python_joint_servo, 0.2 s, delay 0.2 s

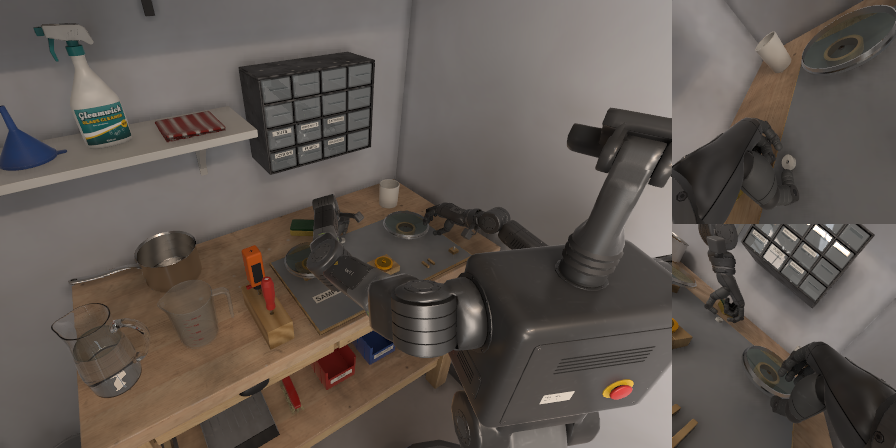R joints 38 19 -35 83 44 -37 -9, 622 -50 86, 41 31 -86, 69 51 52, 30, tips 15 24 124, 21 69 125, 4 69 125, -12 70 122, -27 72 109. L joints 64 22 -50 36 68 -52 -27, 684 251 22, 0 0 -100, -88 47 0, 19, tips 17 -24 106, 17 -71 107, 6 -44 74, -10 -40 66, -22 -39 60. Torso joints 365. Base. Camera -356 409 836, 81 -11 -58, -14 -99 -1
right.servo_j([0.666, 0.335, -0.619, 1.445, 0.774, -0.643, -0.152])
right.gripper.move(0.030)
right.move_thumb(0.015, 0.024, 0.124)
right.move_index(0.021, 0.069, 0.125)
right.move_middle(0.004, 0.069, 0.125)
right.move_ring(-0.012, 0.070, 0.122)
right.move_little(-0.027, 0.072, 0.109)
left.servo_j([1.121, 0.378, -0.870, 0.620, 1.195, -0.908, -0.479])
left.gripper.move(0.019)
left.move_thumb(0.017, -0.024, 0.106)
left.move_index(0.017, -0.071, 0.107)
left.move_middle(0.006, -0.044, 0.074)
left.move_ring(-0.010, -0.040, 0.066)
left.move_little(-0.022, -0.039, 0.060)
torso.move(0.365)
base.move(0.000, 0.000, 0.000)

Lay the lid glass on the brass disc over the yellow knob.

right.move_thumb(0.015, 0.024, 0.125)
right.move_middle(0.004, 0.069, 0.126)
right.move_ring(-0.012, 0.069, 0.122)
left.servo_j([1.112, 0.363, -0.863, 0.586, 1.198, -0.886, -0.502])
left.gripper.move(0.018)
left.move_thumb(0.017, -0.023, 0.106)
left.move_little(-0.021, -0.039, 0.060)
